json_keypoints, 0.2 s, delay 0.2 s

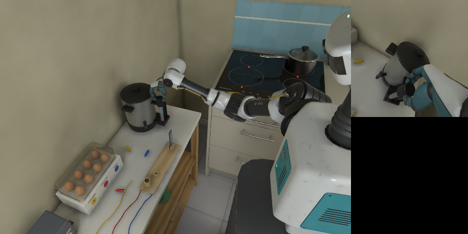R 542 -523 215, 0 1 -100, 95 -32 0, 28, tips 12 27 123, 24 68 125, 7 71 125, -10 43 56, -22 42 51. Base. Camera 218 337 945, 20 -70 -69, -97 -22 -6
{"arm": {"points": [542.2, -523.6, 335.1, 519.4, -515.4, 215.2, 564.9, -530.6, 215.1], "thumb": [11.6, 26.6, 123.4], "index": [23.6, 67.8, 124.8], "middle": [7.0, 71.4, 125.4], "ring": [-10.1, 43.4, 55.8], "little": [-21.9, 42.1, 51.0]}, "base": [0.0, 0.0, 0.000]}

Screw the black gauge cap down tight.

{"arm": {"points": [542.1, -523.5, 335.0, 526.3, -517.0, 215.1, 557.5, -528.5, 214.9], "thumb": [20.6, 42.9, 119.3], "index": [22.7, 62.1, 124.0], "middle": [6.0, 60.6, 121.4], "ring": [-10.3, 43.7, 55.6], "little": [-21.3, 41.3, 51.3]}, "base": [0.0, -0.1, 0.000]}
